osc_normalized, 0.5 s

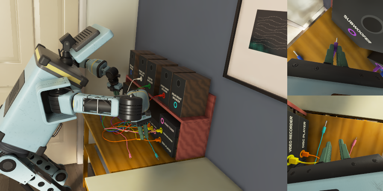R 494 -281 869, 13 -34 -93, -94 -35 0, 22. L 553 360 862, 31 20 -93, 56 -83 1, 10. Base. Camera -69 -1401 1537, 41 85 -33, 91 -40 9

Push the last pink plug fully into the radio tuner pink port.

[-0.281, 0.001, -0.091, -0.001, -0.005, -0.577, 0.59, 0.091, -0.047, -0.068, 0.006, 0.003, -0.471, 1.00, 0.000, 0.000, 0.000]
